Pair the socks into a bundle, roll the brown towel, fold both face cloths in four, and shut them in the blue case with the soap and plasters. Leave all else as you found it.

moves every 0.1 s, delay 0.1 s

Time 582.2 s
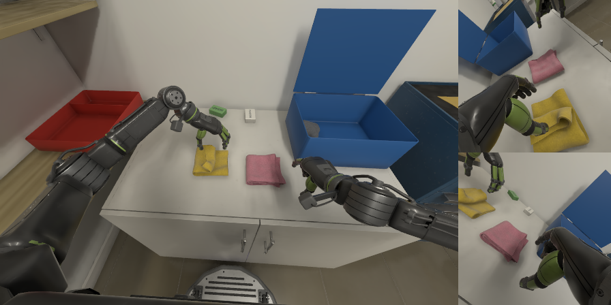C549 R555614323494596528489472595054t515499625i515594625m507543574r490541566l479539560e629573251 L485618360503600497401502490071t515496625i521410625m504410625r487409622l472408608e415583304 E503549

L484506500501502487500t500503500i500497500m500497500r500497500l500497499
L484509499501501486500t500502500m500498500
L487511499501501486500
L490512499501501488500
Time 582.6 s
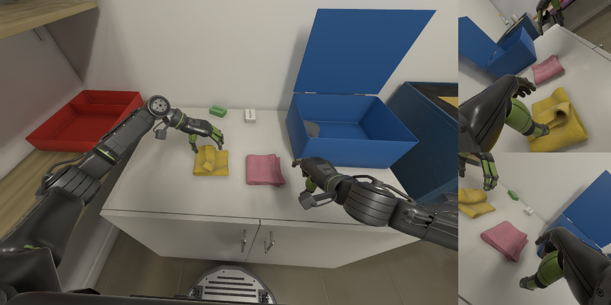C549 R555614323494596528489472595054t515499625i515594625m507543574r490541566l479539560e630573251 L479622360522598498403522492079t515500625i521406625m504406625r487406622l472405607e410588299 E503549

L494513499501501490500
L496515498501500492500
L498516498501500493500
L501514498500500496500
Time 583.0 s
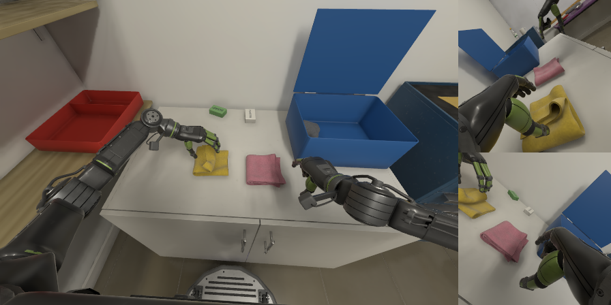C549 R555614323494596528489472595054t515499625i515594625m507543574r490541566l479539560e630573251 L477628360536593500407535493079t515500625i521406625m504406625r487406622l472405607e409594294 E503549

L505513498500500498500
L509508498
L512504498
L515500498
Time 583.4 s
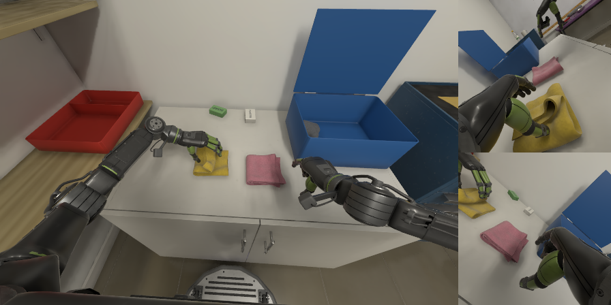C549 R555614323494596528489472595054t515499625i515594625m507543574r490541566l479539560e630573251 L480633360539592500408538493079t515501625i521406625m504406625r487406622l472405607e411598293 E503549

L516498498
L516497498
L516497498
L515497498
